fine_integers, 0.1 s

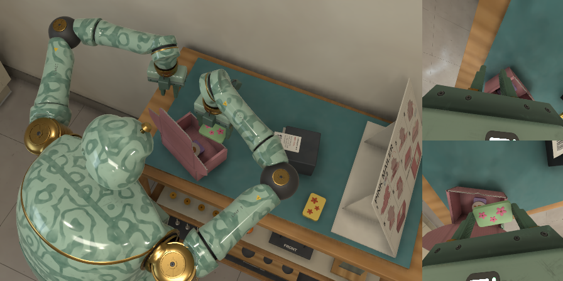R 491 -7 164, 0 -1 -100, 26 -97 1, 79. L 501 197 133, 1 0 -100, 53 -85 1, 30. Base. Camera -37 -482 1358, 36 33 -87, 69 -72 1
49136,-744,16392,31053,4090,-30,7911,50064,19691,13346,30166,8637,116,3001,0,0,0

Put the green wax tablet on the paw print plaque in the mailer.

46607,3312,14333,31356,138,66,7314,50069,19677,13341,30164,8635,111,3002,-12,-2,-2
